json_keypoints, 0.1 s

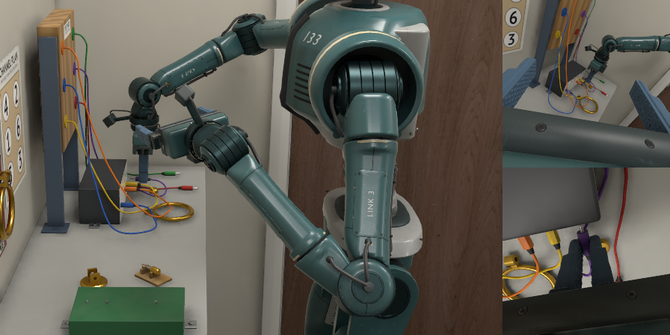R 453 -388 49, 2 1 -100, 2 -100 -1, 11. L 364 84 329, 42 -90 -7, -89 -43 17, 110. Base. Camera 307 1507 763, -6 -94 -34, -100 5 4
{"right": {"points": [450.2, -389.5, 168.8, 452.2, -373.1, 49.0, 452.9, -403.7, 48.7]}, "left": {"points": [313.0, 192.4, 337.1, 306.3, 56.1, 340.0, 421.5, 111.9, 317.5]}, "base": [0.0, 0.0, 0.000]}

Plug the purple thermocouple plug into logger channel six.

{"right": {"points": [452.4, -389.4, 166.8, 454.7, -378.3, 46.9, 454.9, -398.3, 46.7]}}
